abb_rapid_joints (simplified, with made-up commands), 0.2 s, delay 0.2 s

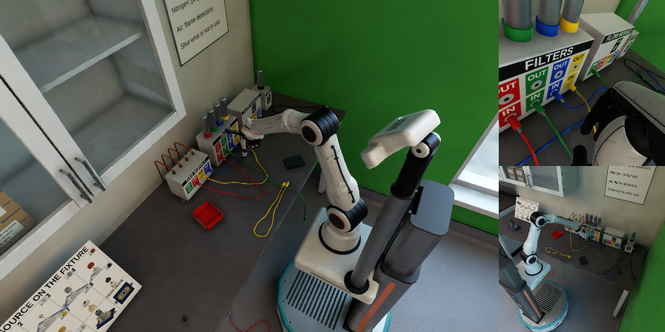R joints 18 23 104 -43 35 72, 665 -228 929, 14 19 -97, 38 -92 -13, 9, tips 24 45 155, 25 89 157, 9 62 102, -14 57 91, -31 56 80. Torso joints 508. Base. Camera -6 683 2049, 39 -55 -73, -85 -51 -7
MoveAbsJ [17.8,22.6,104.1,-42.7,34.7,71.7], v10, fine, tool0;
g_MoveTo 9.0;
Set_thumb [23.6,45.1,154.6];
Set_index [24.7,88.6,157.0];
Set_middle [8.7,62.2,102.2];
Set_ring [-13.8,57.0,91.0];
Set_little [-31.0,56.3,79.9];
Set_torso [507.6];
Set_base [0.0,0.0,0.0];

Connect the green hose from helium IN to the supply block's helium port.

MoveAbsJ [23.9,17.8,109.3,-18.9,31.7,25.6], v500, fine, tool0;
Set_thumb [23.6,45.2,154.8];
Set_index [24.6,88.1,157.0];
Set_middle [8.7,62.2,105.2];
Set_ring [-13.9,57.3,93.2];
Set_little [-30.0,56.5,82.8];
Set_base [0.1,-0.1,0.0];
